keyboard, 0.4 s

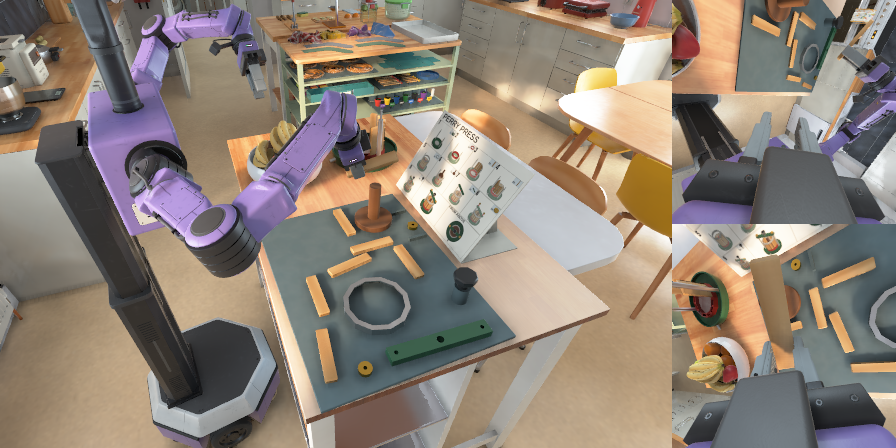R 45 485 802, 22 86 45, 23 40 -89, 26. L -220 390 1069, 32 71 -63, 33 -71 -63, 34. Base. Camera 1674, -1 64 77, 100 1 0

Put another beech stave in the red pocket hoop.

R> a35 r1 w30 i2 q16 l6 x25
